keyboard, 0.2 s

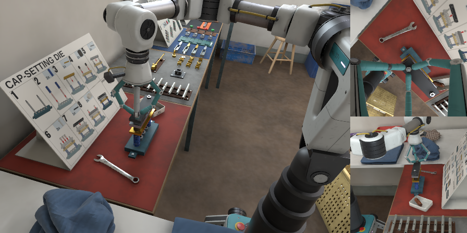R -73 475 597, 0 100 0, -10 0 100, 19, tips 0 -16 167, 14 8 168, -14 8 167. Base. Camera 597, 6 60 80, 100 -9 0

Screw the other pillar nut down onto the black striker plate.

> a1 q25 x1
